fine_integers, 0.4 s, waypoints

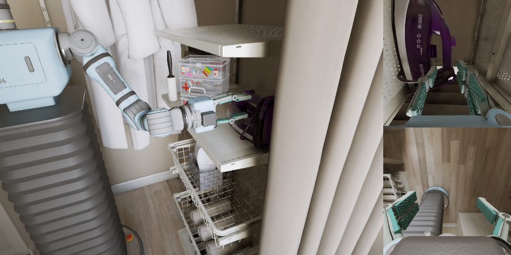R 553 -212 26, 0 0 -100, 0 -100 0, 120. L 426 593 107, -1 100 0, -4 0 100, 45. Camera 924 269 348, -84 30 -46, 36 93 -5
55275,-21183,2621,31404,-14,-26,11994,42571,59332,10722,-585,22108,22017,4486

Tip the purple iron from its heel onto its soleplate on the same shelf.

55274,-21196,2629,31416,-7,-16,11999,42526,50793,10722,-332,22196,22060,10797
